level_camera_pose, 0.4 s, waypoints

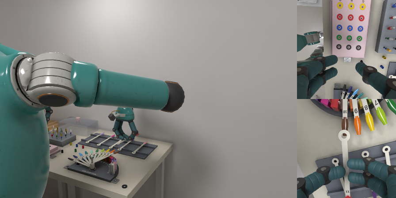R -89 403 930, 4 100 -4, -79 6 61, 2, tips 0 -10 130, 12 9 131, -12 9 131. L -439 331 915, -1 100 0, 42 0 91, 29, tips 0 24 146, 12 -22 147, -12 -22 147. Base. Camera 474, 0 23 97, 100 -1 0
R478601482504600496421506561002t500500500i500500500m500500500 L390583479499600500542500591029t500500500i500500500m500500500 B500500500

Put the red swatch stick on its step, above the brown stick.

R462601460501600498435503576000t500504497i500496498m500497499 L390583479499600501542500591029t500501499
